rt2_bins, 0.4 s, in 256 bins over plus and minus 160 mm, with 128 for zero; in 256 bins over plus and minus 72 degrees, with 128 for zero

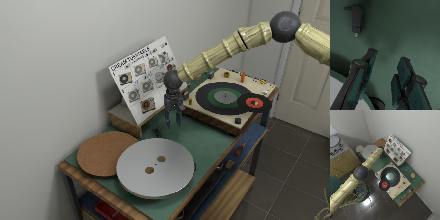R 829 216 116, -1 0 -100, -49 -87 1, 34. Base. Camera -3 988 1042, 60 -52 -60, -66 -75 -1

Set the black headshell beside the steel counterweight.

0 159 166 101 128 129 142 177 128 128 128
